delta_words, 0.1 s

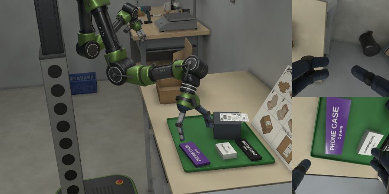R 151 647 1237, 23 96 -17, 86 -12 50, 110, tips 0 -64 146, 12 63 147, -12 63 147. L -42 544 2251, 38 92 9, -23 0 97, 35, tips 0 26 129, 12 -26 130, -12 -25 131. Base. Camera 1589, -2 38 93, 100 5 0

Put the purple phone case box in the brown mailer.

R right 1 down 14 tipaway 2 cw 3 tipleft 3 close 20t500512500i500489500m500489500 L right 0 tipaway 0 open 1t500500500i500500500m500500500 B500500500
